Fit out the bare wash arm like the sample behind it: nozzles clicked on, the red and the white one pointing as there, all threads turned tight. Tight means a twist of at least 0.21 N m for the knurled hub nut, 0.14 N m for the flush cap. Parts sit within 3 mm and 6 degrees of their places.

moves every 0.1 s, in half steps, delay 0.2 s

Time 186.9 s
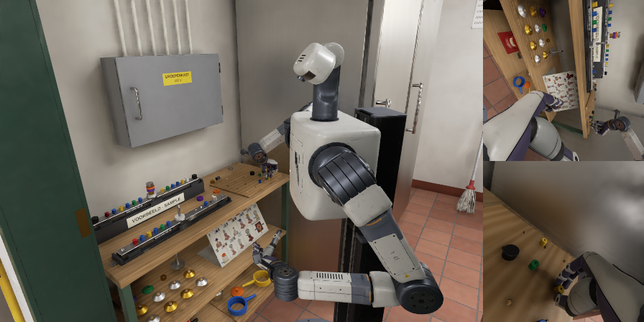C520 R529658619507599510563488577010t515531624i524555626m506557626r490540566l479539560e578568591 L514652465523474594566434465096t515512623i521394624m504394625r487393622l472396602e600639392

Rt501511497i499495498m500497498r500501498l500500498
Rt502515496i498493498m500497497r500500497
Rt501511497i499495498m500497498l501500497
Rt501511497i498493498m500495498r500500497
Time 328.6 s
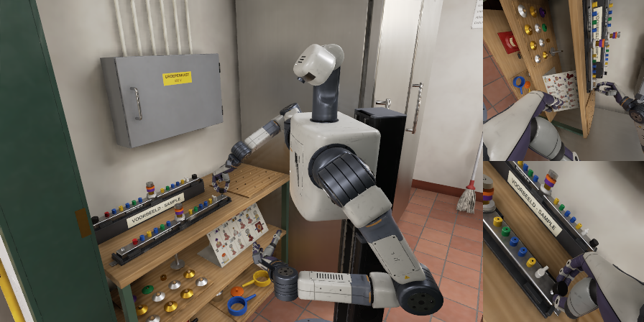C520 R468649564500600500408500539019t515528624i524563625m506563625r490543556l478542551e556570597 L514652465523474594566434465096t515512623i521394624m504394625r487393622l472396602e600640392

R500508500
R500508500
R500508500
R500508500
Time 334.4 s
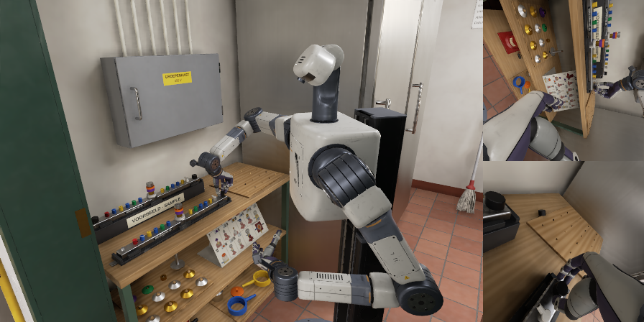C520 R468653564500600500527500596027t515526624i524568625m506568626r490541564l478541557e516572591 L514652465523474594566434465096t515512623i521394624m504394625r487393622l472396602e600640392

R500500500501384502500r500499501
R500500500501386502500r500499501l500499501
R503500501500386500500
R501500502500384500500
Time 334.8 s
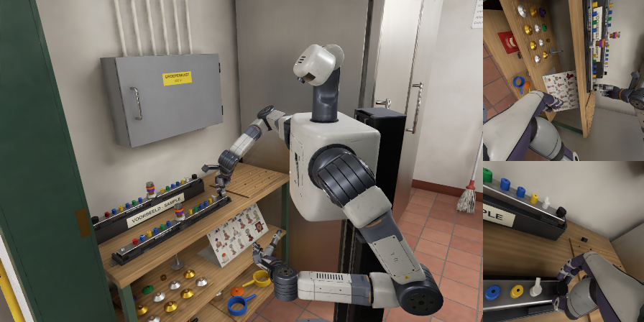C520 R468653563500600500448500585027t515526624i524568625m506568626r490540565l479540558e535572596 L514652465523474594566434465096t515512623i521394624m504394625r487393622l472396602e600640392

R501498502499410503500l500499501e600494497
R499498503499452503500
Rl501500501
hold
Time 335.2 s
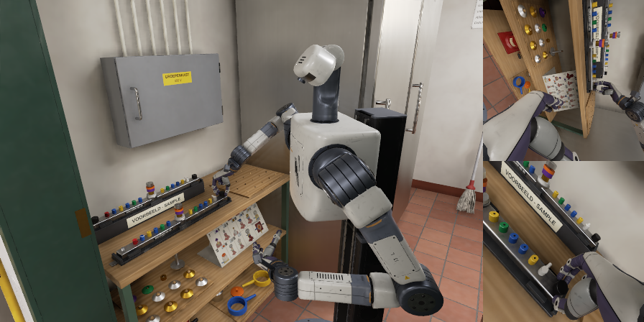C520 R469652563500600501408500539027t515526624i524568625m506568626r490540566l478539559e554570597 L514652465523475594567434466096t515512623i521394624m504394625r487393622l472396602e600641392

hold
hold
hold
R500502500500502500500t500504500i499495500m500494500
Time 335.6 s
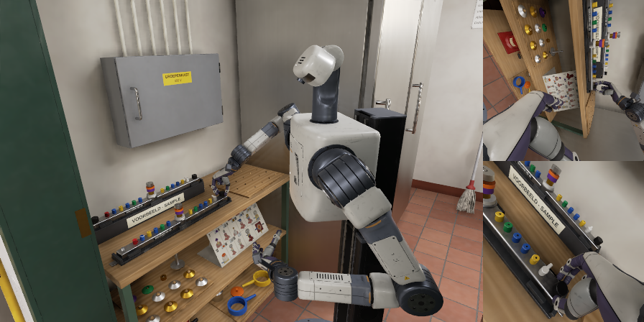C520 R468653563500600500408500539027t515526624i524568625m506568626r490540566l479539560e554570597 L514652465523474594566434465096t515512623i521394624m504394625r487393622l472396602e600641392

R500502500500506500500
R500500500500514500500t500504500i500495500m500494500
R500500500500528500500t500501500i500499500m500498499
R500500500500560500500t501507499i500497499m500495498r500500499l500500499
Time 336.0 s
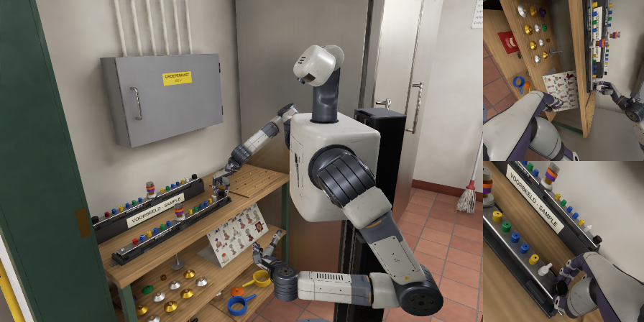C520 R468653563500600500410500543022t515528625i524564626m506564626r490540566l479539560e553571597 L514652465523474594566434465096t515512623i521394624m504394625r487393622l472396602e600641392

R500500500500594500500t502513496i499494498m500493496r500500497l500500497
R500500500500610500500t502518494i498491497m500491496e375504491
R500500500500614500500r500500497l501500497
R498498501502616499500t502517495i498491497m500491497r500500497l501501498e381500474
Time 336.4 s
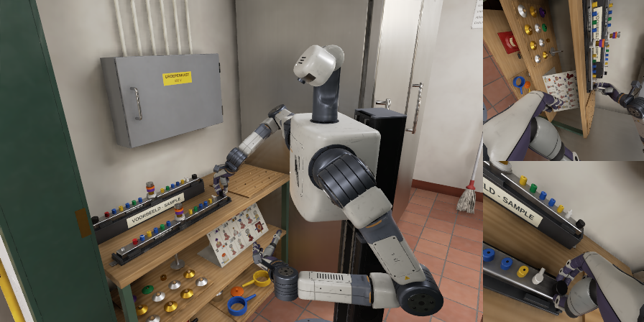C520 R468653563499600499448500585019t515529624i524563625m506563625r490540564l479539557e536572596 L514652465523474594566434466096t515512623i521394624m504394625r487393622l472396602e600640392

R500498500501614497500l501501498
R500498500499614498500r500500497l500500498e420500472
R500498500499616498500
R500498500499614498500m499492497r500501497l500500498
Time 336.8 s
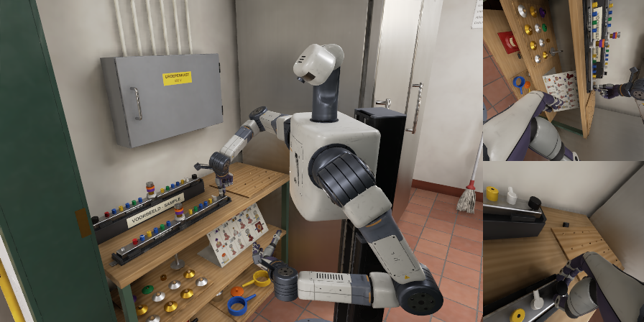C520 R468653563499600500527500596018t515529624i524563625m507562625r490540560l479540555e516572591 L514652465523474594566434465096t515512623i521394624m504394625r487393622l472396602e600640392

R500498500500614500500
R500498500500616500500
R500498500500614500500i499492498r499501498l500501498e497498499
R500498500498614501500
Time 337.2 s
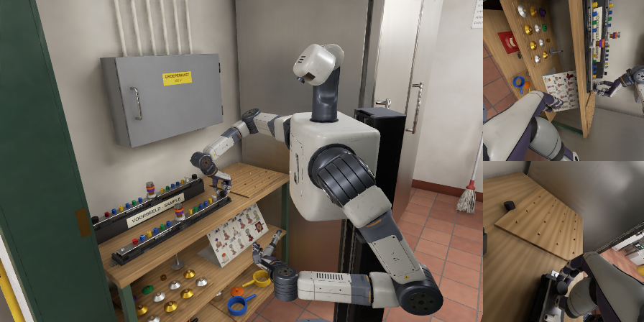C520 R468653563500600500588500547018t515529624i524563625m506562625r490541558l479540553e509574588 L514652465523474594566434466096t515512623i521394624m504394625r487393622l472396602e600640392

R501498502498616501500
R503500501498614501500t503517495r500502499l500501499
R503500501500612500500
R500498500500612500500
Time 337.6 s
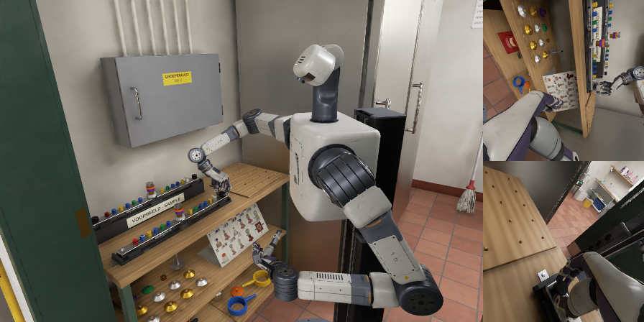C520 R468653563500600500594500467018t514529624i524562625m506562625r490542556l478541551e513574590 L514652465523474594566434466096t515512623i521394624m504394625r487393622l472396602e600640392

R500498500501614502500
R503500501501616502500
R503500501499614503500
R503500501499612503500
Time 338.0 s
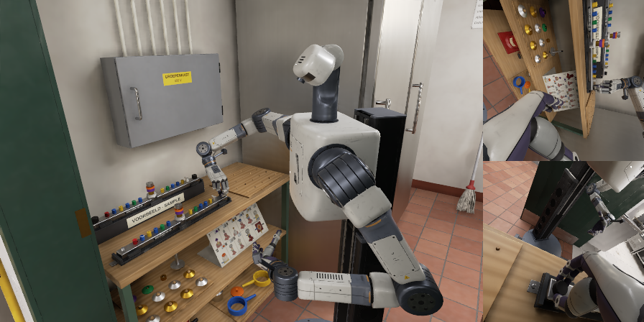C520 R468653563501600500541500409018t515529624i524563625m506562625r490543556l478542550e527573594 L514652465523474594566434465096t515512623i521394624m504394625r487393622l472396602e600640392

R502498499501604502500
R502498499501570502500
hold
hold
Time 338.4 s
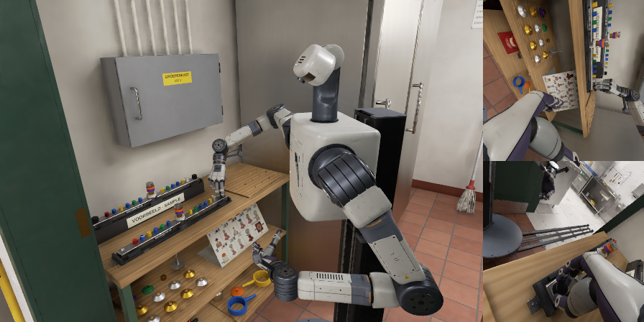C520 R468653564501600500472500404018t515530624i524563625m506563626r490543556l478542550e543570597 L514652465523475594566434465096t515512623i521394624m504394625r487393622l472396602e600640392

hold
hold
R502498499500500500500
hold
hold
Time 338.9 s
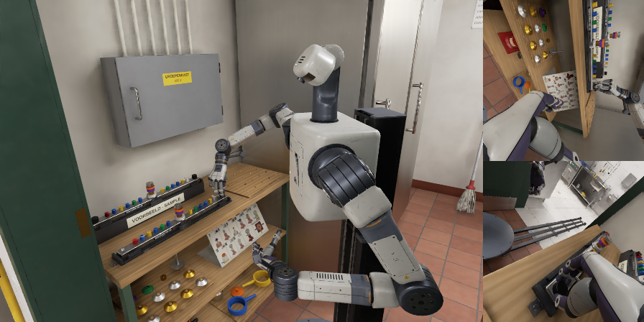C520 R468653563500600500472500404018t515530624i524563625m506563626r490543556l478542550e544570597 L514652465523474594566434466096t515512623i521394624m504394625r487393622l472396602e600640392

R502498499500494500500t502509498i499496499m500496499
R502498499501482502500t500499500i500499500m500499500
R502498499503446501500t500498500i500502500m500502500
R502498499502408499500t500496500i500504500m500504500
R502500499501388497500e406514488
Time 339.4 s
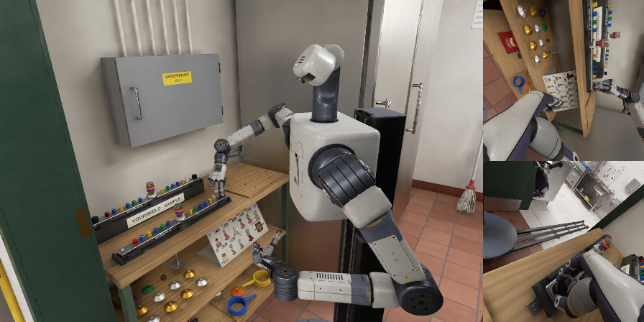C520 R468653563499600500488500401021t515527624i525564626m506564626r490543556l478542550e540570597 L514652465523474594566434466096t515512623i521394624m504394625r487393622l472396602e600640392

R500500500499386498500
R498498501500386500500
R500500500502384499500t500501500i500501500m500502500r500499502l500499501
R500500500502384499500r500498506l501498505
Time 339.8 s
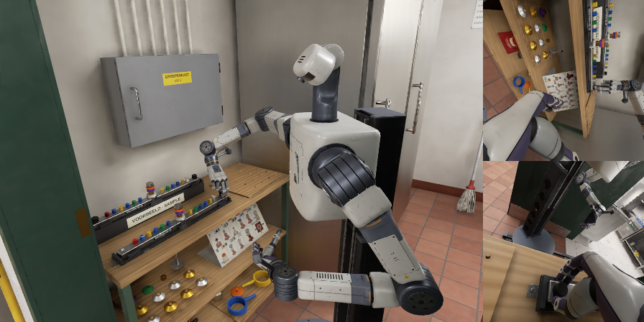C520 R469653563500600499564500423027t515525624i524567626m506567626r490543556l478542550e522573593 L514652465523474594566434466096t515512623i521394624m504394625r487393622l472396602e600640392

R497500499502382499500r500498506l500498504e446498479
R497500499502384499500l500499502
R500500500502384499500r500500502l500500502
R502500499500386500500i499500500m501500499r500500502l501499503
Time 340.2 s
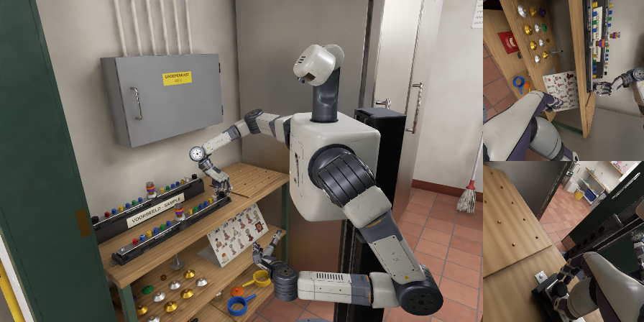C520 R468653563500600500600500495028t515525624i524568626m506569626r490541562l478540555e511574589 L514652465523474594566434466096t515512623i521394624m504394625r487393622l472396602e600641392

R500500500500386500500r500500502
R500500500500386500500r500500502l500500502e509492504
R500500500500384500500r500500502l500500502
R499500498500384500500
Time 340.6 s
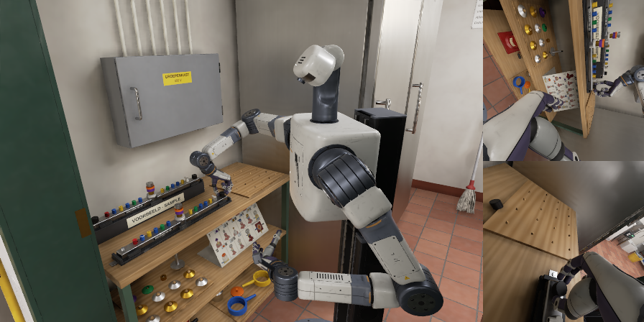C520 R469653563500600500571500570028t515525624i524568626m507568625r490541564l478539557e511573588 L514652465523474594566434465096t515512623i521394624m504394625r487393622l472396602e600640392

R500500500501386502500r500499501
R500500500501386502500
R500500500501384502500
R502500499500384500500
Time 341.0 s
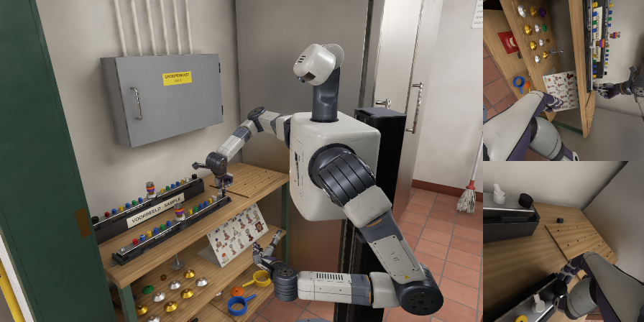C520 R468653563500600500497500600028t515525624i523568626m507569625r490540566l478539559e521572593 L514652465523474594566434465096t515512623i521394624m504394625r487393622l472396602e600640392

R501500502500384500500
R501500502500384500500e632494510
R501500502499392503500
R501498502499430503500
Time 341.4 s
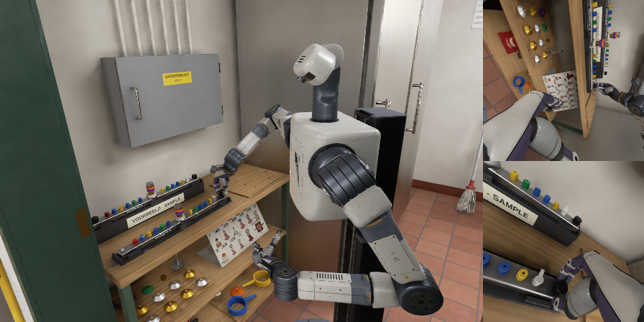C520 R469653563501600500424501565028t515525624i523568626m507569625r490540566l478539559e545571597 L514652465523474594566434465096t515512623i521394624m504394625r487393622l472396602e600640392

R499498503499472503500
hold
hold
hold
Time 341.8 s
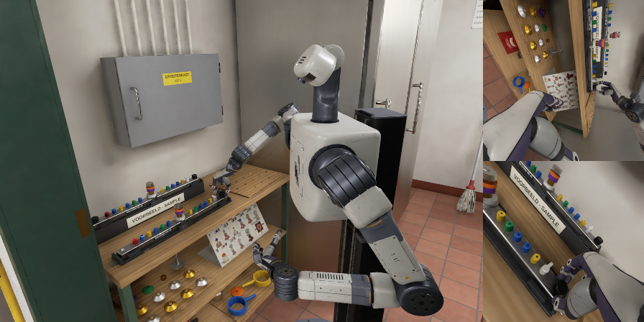C520 R468653563500600500408500538028t515525624i523568626m507569625r490540566l478539559e554570597 L514652465523474594566434465096t515512623i521394624m504394625r487393622l472396602e600640392

R501500502
hold
R499502503
hold
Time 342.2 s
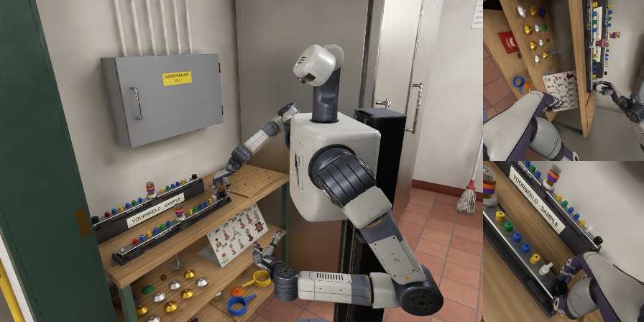C520 R469653563500600500408500539028t515525624i523568626m507569625r490540566l478539559e555570597 L514652465523474594566434465096t515512623i521394624m504394625r487393622l472396602e600640392

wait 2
R500500500500502500500t500505500i500494500m500496500
R500500500500506500500
R500500500500514500500t500505500i500494500m500495500
R500500500500528500500t500500499i500499499m500495500
